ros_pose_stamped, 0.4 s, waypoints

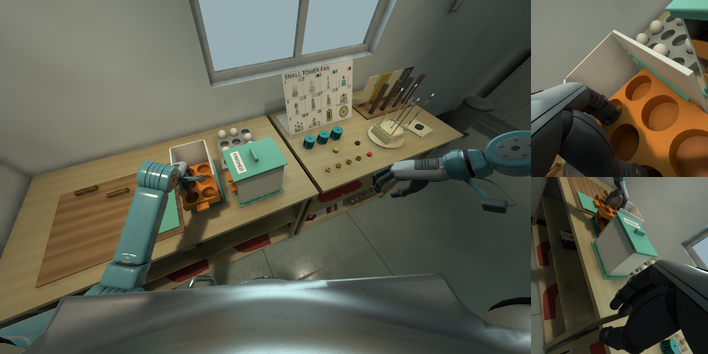R 341 -353 253, 3 2 -100, 51 86 3, 25, tips 15 27 125, 21 67 125, 5 67 125. L 469 248 137, 0 -2 -100, -95 -31 0, 60, tips 15 -7 124, 21 -82 125, 4 -83 125. Base. Head -3 55. Camera 110 -4 675, 57 -3 -82, -5 -100 0
right_pose: {position: {x: 0.3407, y: -0.3530, z: 0.2528}, orientation: {x: 0.262, y: 0.965, z: 0.014, w: 0.010}}
right_gripper: {position: 0.0253}
right_thumb: {thumb_x: 0.0147, thumb_y: 0.0266, thumb_z: 0.1247}
right_index: {index_x: 0.0209, index_y: 0.0666, index_z: 0.1253}
right_middle: {middle_x: 0.0045, middle_y: 0.0673, middle_z: 0.1249}
left_pose: {position: {x: 0.4694, y: 0.2485, z: 0.1371}, orientation: {x: 0.808, y: -0.589, z: 0.008, w: 0.009}}
left_gripper: {position: 0.0602}
left_thumb: {thumb_x: 0.0153, thumb_y: -0.0073, thumb_z: 0.1245}
left_index: {index_x: 0.0207, index_y: -0.0822, index_z: 0.1253}
left_middle: {middle_x: 0.0042, middle_y: -0.0827, middle_z: 0.1252}
base: {forward: 0.0000, left: 0.0000, turn_left: 0.000}
head: {pan: -0.054, tilt: 0.958}

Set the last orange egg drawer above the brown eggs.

right_pose: {position: {x: 0.3407, y: -0.3533, z: 0.2529}, orientation: {x: 0.262, y: 0.965, z: 0.014, w: 0.013}}
right_gripper: {position: 0.0255}
right_thumb: {thumb_x: 0.0148, thumb_y: 0.0264, thumb_z: 0.1239}
right_index: {index_x: 0.0208, index_y: 0.0667, index_z: 0.1252}
right_middle: {middle_x: 0.0046, middle_y: 0.0673, middle_z: 0.1249}
left_pose: {position: {x: 0.4735, y: 0.2502, z: 0.1371}, orientation: {x: 0.808, y: -0.589, z: 0.010, w: 0.008}}
left_gripper: {position: 0.0658}
left_thumb: {thumb_x: 0.0155, thumb_y: -0.0041, thumb_z: 0.1245}
left_index: {index_x: 0.0209, index_y: -0.0855, index_z: 0.1254}
left_middle: {middle_x: 0.0041, middle_y: -0.0856, middle_z: 0.1254}
base: {forward: 0.0000, left: -0.0002, turn_left: 0.000}
